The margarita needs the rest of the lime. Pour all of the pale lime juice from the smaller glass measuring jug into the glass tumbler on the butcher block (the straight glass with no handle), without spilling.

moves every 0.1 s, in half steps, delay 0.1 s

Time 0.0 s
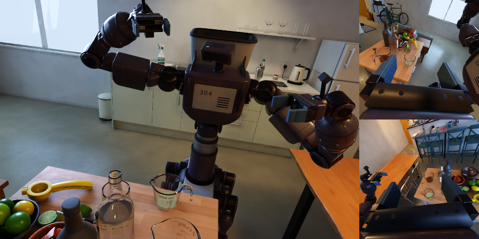C525 R478509444533522408406511469094e399549516 L583556408401514494493495600094e669617447

hold
R504506491497498501500
R511516479494496504500
R520534456487492510500
R529550434479490513500
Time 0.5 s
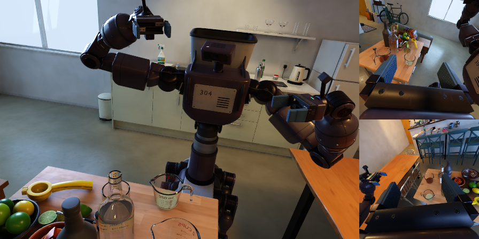C525 R480511441534520408406508467094e399549516 L583556408401514494493495600094e669617447

R534564421475486518500
R534570417475484520500
R531574420474482522500
R524580421474482522500
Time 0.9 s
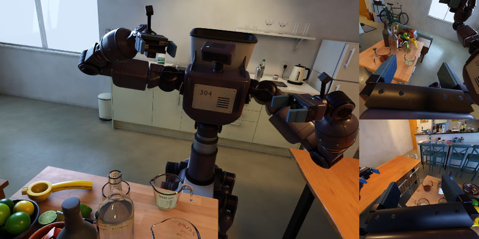C525 R486524425541510409410490459094e399555507 L583556408401514494493495600094e669617447

R515586426475480524500
R504588432477478525500e504564484
R490590444479478526500e495534517
R476592458483478525500
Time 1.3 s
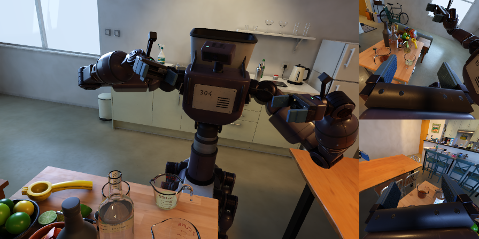C525 R489541410552502415420468450094e400571498 L583556408401514494493495600094e669617447

R465588475486478524500
R458580491487480521460
R452572511490482513460
R448568526493484508460e504400564
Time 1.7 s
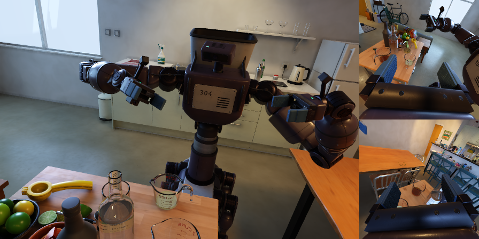C525 R482558406564503423434450444094e398567507 L583556408401514494493495600094e669617447

R454558539492486499500e504434560
R469554548492488493460e503476546
R481548551493490486460e499498540
R501544550492492477473e497518523
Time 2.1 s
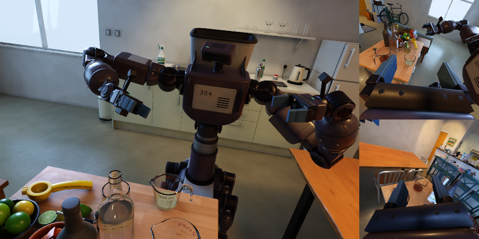C525 R473570414570498429439448441054e398553519 L583556408401514494493495600094e669617447

R525542545491494468500e494548504
R543542533492500462500e490580487
R554538520494506461500
R563534511497508464500
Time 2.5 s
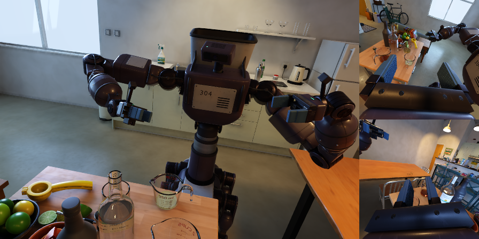C525 R478579422569478431429459442030e397562521 L583556408401514494493494600094e669617447

R566536503500510470500
R563536493502512473500e521632454
R565538488506514474500e530620448
R567540484510516476500e540610439
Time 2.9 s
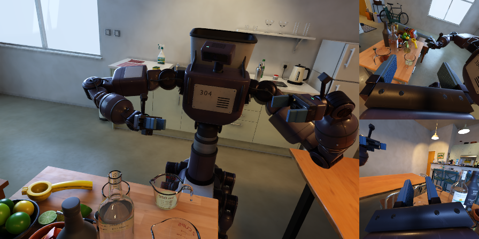C525 R491586422557465426418477448030e398589514 L583556408401515494493494600094e669617447

R571546479514518477500e550606430
R568552472519522480500
R565556468524524484500
R558556470529524488500
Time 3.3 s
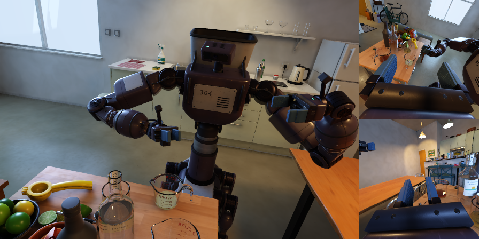C525 R505596417541466415409495458030e408611500 L583556408401514494493494600094e669617447

R551556471532524491500
R542554472534522497500
R535554473535522499500
R528550475537522500500
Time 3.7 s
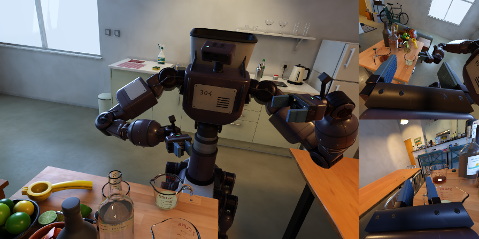C525 R515607411525484404404507474030e422624488 L583556408401514494493494600094e669617447

R524550478537520500500
R520546478536518502500
R513544479535518504500
R509538482533516505500
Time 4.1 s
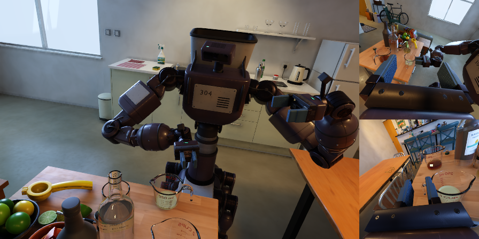C525 R520617407511509401401511490030e432630479 L583556408401514494493495600094e669617447

R507532488528514505500
R506524492522510505500
R502516494514506502500
R502510496508504501500
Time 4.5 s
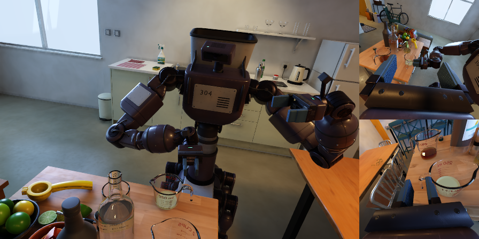C525 R521623404502527404400509500030e439631473 L583556408401514494493495600094e669617447

hold
hold
hold
R502510501
R504524500
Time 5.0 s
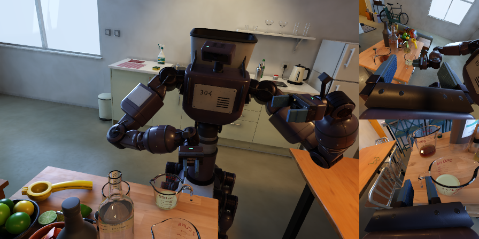C525 R521624404500529404400508502030e440632472 L583556408401514494493495600094e669617447

R507542499
R509550493
R508554481
R506546470
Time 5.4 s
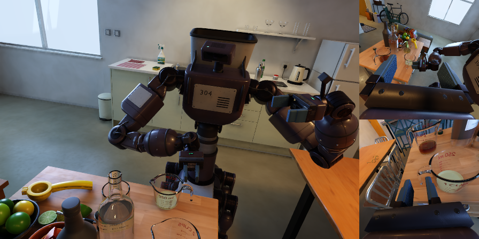C525 R523631403500529404400508502030e441634475 L583556408401514494493495600094e669617447

R503534462
R503524460
R502514464
R501510472500498500470
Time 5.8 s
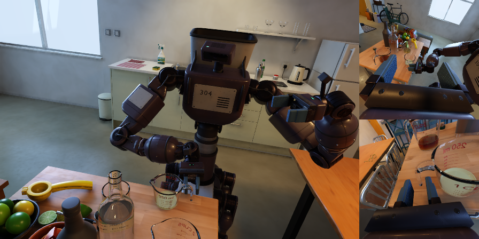C525 R524639396500529404400508502030e444635474 L583556408401514494493495600094e669617447

R499506480
R498504488
R500502494
hold
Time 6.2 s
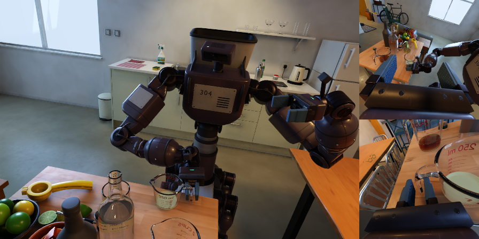C525 R524640392501529404400508501016e444635472 L583556408401514494493495600094e669617447

hold
hold
R500500500
hold
